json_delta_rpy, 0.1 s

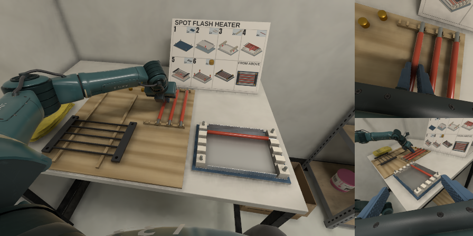R 436 -244 196, 29 91 -31, 95 -30 0, 110. L 616 335 29, 51 14 -85, 29 -96 2, 13. Base. Camera 104 36 471, 66 31 -68, 43 -90 0

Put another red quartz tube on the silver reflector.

{"left": {"position": {"x": 0.0, "y": -0.1, "z": 4.4}, "grip": 0.08}}
